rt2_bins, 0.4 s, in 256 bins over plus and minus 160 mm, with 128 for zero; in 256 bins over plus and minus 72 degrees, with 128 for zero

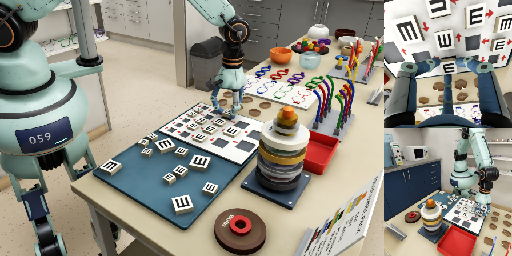R 291 503 37, 0 0 -100, -93 37 0, 34, tips 0 -26 146, 22 13 146, -21 12 146. Base. Camera 905 -59 485, -70 48 -52, 57 82 -2

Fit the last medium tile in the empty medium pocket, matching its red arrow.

0 127 128 125 128 128 130 222 128 128 128 128 128 128 128 128 128 128 128 128
